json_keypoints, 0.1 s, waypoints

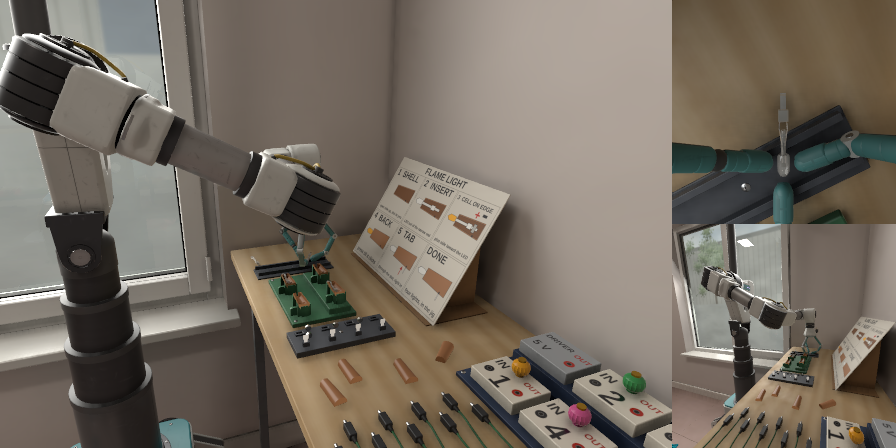R 483 112 -8, 1 1 -100, 52 -85 0, 20, tips 0 -16 167, 14 8 168, -14 8 167. Base. Camera 169 -924 492, 34 88 -33, 93 -36 0
{"arm": {"points": [481.9, 111.1, 112.3, 473.0, 128.8, -7.7, 493.8, 95.0, -7.6], "thumb": [0.0, -16.3, 167.0], "index": [13.8, 8.0, 167.6], "middle": [-14.5, 7.9, 167.3]}, "base": [0.0, 0.0, 0.000]}

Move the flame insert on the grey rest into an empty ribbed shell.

{"arm": {"points": [482.4, 111.8, 111.6, 477.2, 123.4, -8.4, 490.5, 101.8, -8.4], "thumb": [0.0, -9.4, 167.0], "index": [6.1, 4.0, 167.6], "middle": [-7.8, 4.4, 167.2]}, "base": [-0.1, 0.3, 0.000]}
